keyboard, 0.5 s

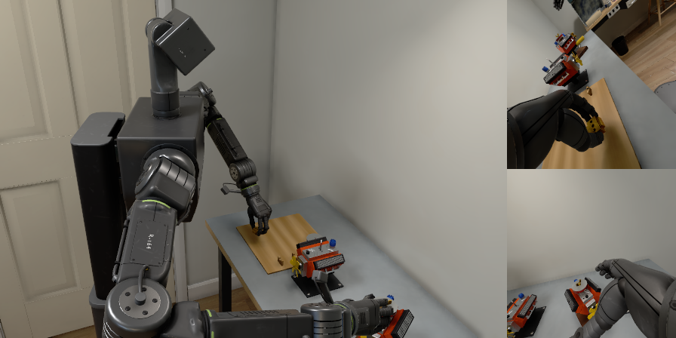R 216 665 717, -2 58 81, 100 -1 2, 81, tips 12 -21 97, 17 101 98, 3 101 98, -11 101 96, -23 96 79. L 31 884 1292, 1 100 0, -61 1 79, 22, tips 13 -23 104, 20 -58 105, 5 -57 105, -8 -33 49, -18 -33 44. Base. Camera 940, 1 45 89, 100 -2 0

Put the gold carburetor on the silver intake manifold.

L> d37 r37 s38 e3 x15 ring -1 -2 -2 little -1 -2 -2
